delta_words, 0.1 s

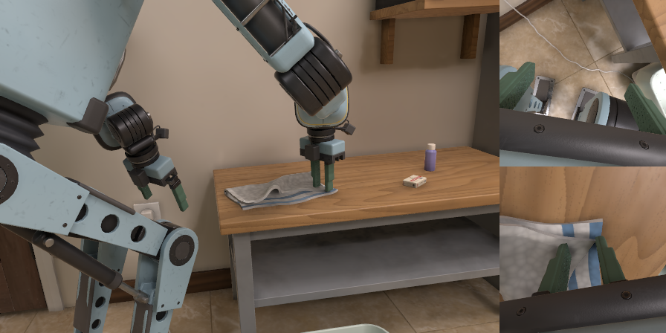R 170 338 919, 3 100 3, 60 1 -80, 32. L -222 322 831, 15 93 34, 83 7 -55, 110. Camera 822, -2 29 96, 100 6 0

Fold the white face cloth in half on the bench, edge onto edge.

R down 3 away 1 close 6 L right 0
